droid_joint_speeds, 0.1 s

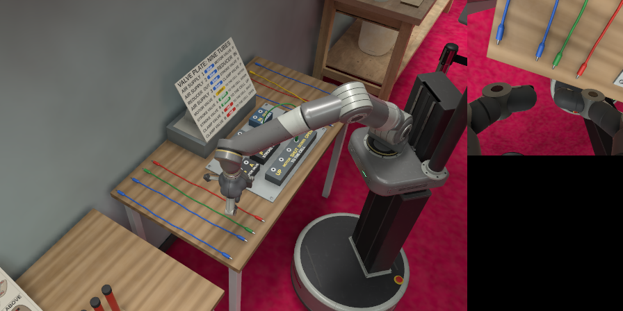R joints -31 44 -34 87 8 72 86, 649 93 1047, -7 2 -100, -45 -89 1, 16, tips 0 -21 158, 30 125 157, 0 19 160, -30 123 158. Torso joints 863. Base. Camera 854 1009 2344, -14 -66 -74, -98 21 0

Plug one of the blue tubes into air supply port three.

[0.11, 0.40, 0.04, -0.04, 0.49, -0.13, 0.50, 0.89, 0.000, 0.000, 0.000, 0.000, 0.000, 0.000, 0.000, 0.000, 0.000, 0.000, 0.000, 0.000, 0.000, 0.000, 0.000, 0.00]
